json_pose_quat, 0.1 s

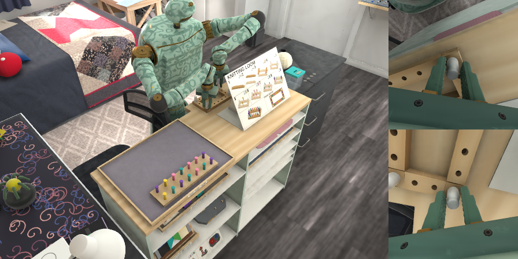R 420 -71 41, 0 1 -100, 88 47 0, 24. L 330 109 42, -1 1 -100, 56 83 0, 24. Base. Camera 1347 -1003 1050, -55 50 -67, 68 73 -2
{"right": {"position": [0.420, -0.071, 0.041], "rotation": [0.003, -0.514, -0.858, -0.005], "gripper": 0.024}, "left": {"position": [0.330, 0.109, 0.042], "rotation": [0.003, -0.290, -0.957, -0.002], "gripper": 0.024}, "base": [0.000, 0.000, 0.000]}

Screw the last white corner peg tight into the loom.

{"right": {"position": [0.419, -0.072, 0.041], "rotation": [0.003, -0.516, -0.856, -0.004], "gripper": 0.008}, "left": {"rotation": [0.004, -0.292, -0.956, -0.002], "gripper": 0.008}}
